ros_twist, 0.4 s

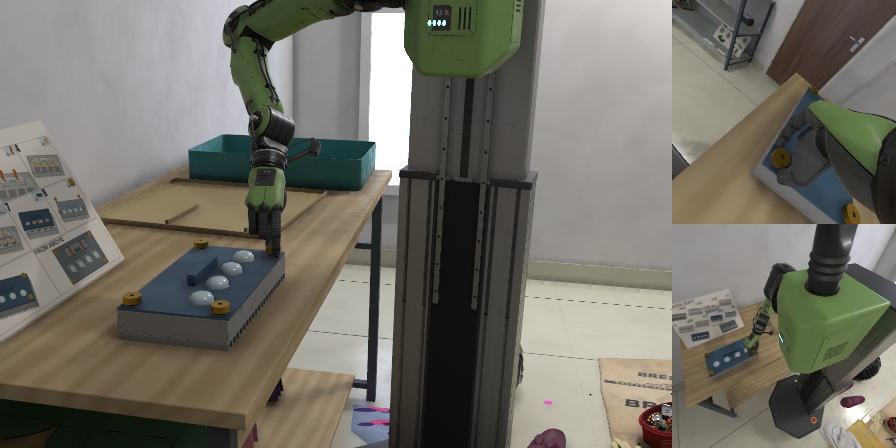R 226 -277 67, 1 1 -100, 95 30 1, 15, tips 5 26 125, 24 69 126, 7 45 66, -10 41 59. Base. Camera 1295 256 461, -89 -35 -28, -36 93 2

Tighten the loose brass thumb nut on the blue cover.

twist: {linear: {x: 0.000, y: 0.000, z: 0.000}, angular: {x: 0.00, y: 0.00, z: 0.00}}
gripper: {position: 0.000}
thumb: {thumb_x: 0.017, thumb_y: 0.032, thumb_z: -0.002}
index: {index_x: -0.009, index_y: -0.033, index_z: -0.005}
middle: {middle_x: 0.000, middle_y: 0.000, middle_z: 0.004}
ring: {ring_x: 0.000, ring_y: -0.001, ring_z: 0.004}
cmd_vel: {linear: {x: 0.000, y: 0.000}, angular: {z: 0.000}}
